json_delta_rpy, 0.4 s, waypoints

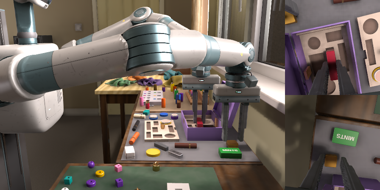R 741 -162 768, -1 0 -100, -100 5 1, 39. L 666 -16 777, 0 0 -100, -100 10 0, 19. Base. Camera 466 -917 1091, -1 97 -23, 100 1 -2

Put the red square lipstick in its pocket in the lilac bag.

{"right": {"position": {"x": 3.6, "y": 0.2, "z": -4.2}, "rotation": {"roll": 0.0, "pitch": -0.4, "yaw": 1.8}}, "left": {"position": {"x": 0.1, "y": -4.5, "z": -4.1}, "rotation": {"roll": -0.1, "pitch": -0.3, "yaw": 3.2}, "grip": 0.10}, "base": {"forward": 0.1, "left": 0.1, "turn_left": 0.0}}
